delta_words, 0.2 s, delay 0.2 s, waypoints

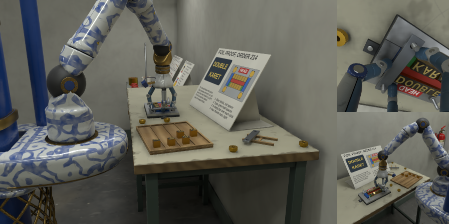R -29 322 1254, -2 100 6, -15 -7 99, 53, tips 0 -9 146, 41 24 147, -41 23 147. Base. Camera 359, 0 26 96, 100 2 0

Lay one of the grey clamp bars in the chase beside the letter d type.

R down 2 tipnear 1 open 13t500491499i508505500m492505500 B500500500
